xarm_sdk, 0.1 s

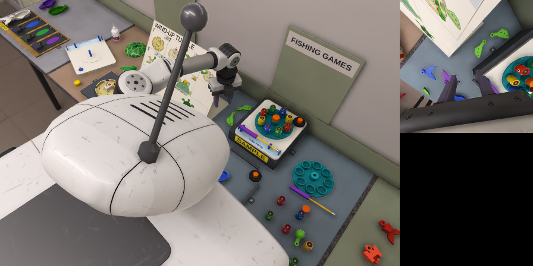R 680 319 172, 0 0 -100, 91 -41 -1, 44. Base. Camera 77 -181 1036, 41 42 -81, 73 -68 1
arm.set_servo_cartesian([680.4, 319.5, 172.3, -179.7, 0.0, 65.7])
arm.set_gripper_position(338)
base.move(0.0, 0.0, 0.0)

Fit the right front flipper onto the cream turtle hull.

arm.set_servo_cartesian([724.0, 308.6, 177.3, -179.7, 0.0, 77.7])
base.move(0.0, 0.1, 0.0)
